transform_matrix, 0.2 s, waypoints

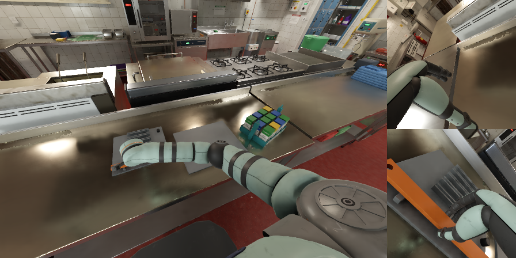R 503 61 32, 0 0 -100, 100 0 0, 19, tips 12 23 106, 18 55 105, 3 55 103. L 420 504 335, 0 0 -100, -77 -64 0, 81, tips 13 10 103, 18 -89 104, 3 -90 105. Base. Head -22 41. Camera 108 -29 568, 65 -28 -71, -37 -93 3
right matrix: 0.003 1.000 0.002 0.503 1.000 -0.003 -0.003 0.061 -0.003 0.002 -1.000 0.032; gripper: 0.019; thumb: 0.012 0.023 0.106; index: 0.018 0.055 0.105; middle: 0.003 0.055 0.103
left matrix: 0.640 -0.768 0.001 0.420 -0.768 -0.640 0.001 0.504 0.000 -0.001 -1.000 0.335; gripper: 0.081; thumb: 0.013 0.010 0.103; index: 0.018 -0.089 0.104; middle: 0.003 -0.090 0.105
base: 0.000 0.000 0.000
head: -0.384 0.716

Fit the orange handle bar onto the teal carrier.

right matrix: -0.006 1.000 -0.006 0.503 1.000 0.006 -0.003 0.061 -0.003 -0.006 -1.000 0.042; gripper: 0.005; thumb: 0.012 0.038 0.102; index: 0.018 0.048 0.103; middle: 0.003 0.048 0.101
left matrix: 0.640 -0.768 0.000 0.420 -0.768 -0.640 0.001 0.505 0.000 -0.001 -1.000 0.335
base: 0.001 0.001 0.000
head: -0.381 0.716
